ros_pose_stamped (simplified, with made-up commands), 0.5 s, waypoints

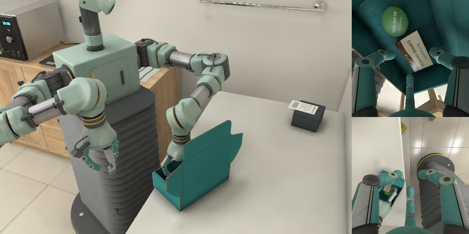R 443 -243 223, 7 3 -100, -99 12 -7, 38, tips 0 -27 146, 23 14 145, -23 13 146. L 495 3 62, 0 0 -100, 100 -4 0, 74, tips 0 51 147, 36 -22 146, -36 -22 146. Base. Camera 1089 -543 848, -62 55 -56, 68 74 -3
right_pose: {position: {x: 0.4433, y: -0.2431, z: 0.2227}, orientation: {x: -0.663, y: 0.748, z: -0.011, w: 0.039}}
right_gripper: {position: 0.0379}
right_thumb: {thumb_x: 0.0000, thumb_y: -0.0274, thumb_z: 0.1458}
right_index: {index_x: 0.0235, index_y: 0.0136, index_z: 0.1454}
right_middle: {middle_x: -0.0228, middle_y: 0.0131, middle_z: 0.1457}
left_pose: {position: {x: 0.4946, y: 0.0034, z: 0.0621}, orientation: {x: 0.722, y: 0.692, z: 0.001, w: 0.001}}
left_gripper: {position: 0.0744}
left_thumb: {thumb_x: 0.0000, thumb_y: 0.0512, thumb_z: 0.1468}
left_index: {index_x: 0.0356, index_y: -0.0221, index_z: 0.1457}
left_middle: {middle_x: -0.0362, middle_y: -0.0223, middle_z: 0.1458}
base: {forward: 0.0000, left: 0.0000, turn_left: 0.000}

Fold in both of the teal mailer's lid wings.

right_pose: {position: {x: 0.4980, y: -0.1971, z: 0.2483}, orientation: {x: -0.806, y: 0.590, z: -0.009, w: 0.049}}
right_gripper: {position: 0.0441}
right_thumb: {thumb_x: 0.0000, thumb_y: -0.0303, thumb_z: 0.1465}
right_index: {index_x: 0.0263, index_y: 0.0155, index_z: 0.1469}
right_middle: {middle_x: -0.0257, middle_y: 0.0150, middle_z: 0.1463}
left_pose: {position: {x: 0.4875, y: 0.0871, z: 0.1475}, orientation: {x: 0.769, y: 0.640, z: 0.001, w: 0.008}}
left_gripper: {position: 0.0816}
left_thumb: {thumb_x: 0.0000, thumb_y: 0.0485, thumb_z: 0.1468}
left_index: {index_x: 0.0416, index_y: -0.0250, index_z: 0.1465}
left_middle: {middle_x: -0.0421, middle_y: -0.0252, middle_z: 0.1466}
base: {forward: 0.0001, left: 0.0000, turn_left: 0.000}
